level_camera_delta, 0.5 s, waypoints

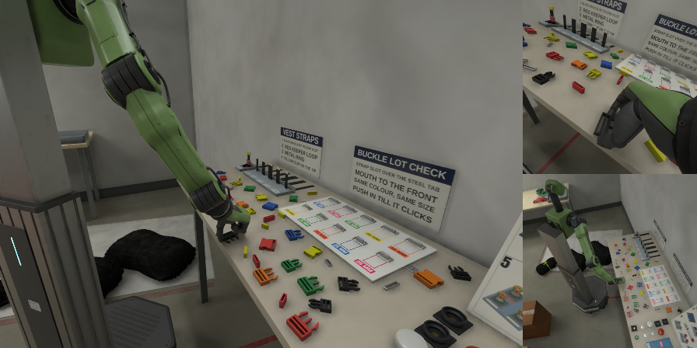R -88 425 684, -18 96 22, 77 -1 64, 27, tips 16 13 125, 16 68 124, 6 44 68, -10 40 60. Base. Camera 439, 0 32 95, 100 -1 0

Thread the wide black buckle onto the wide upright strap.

R508446502497498515485t501524496i502482495m500500496r500502496
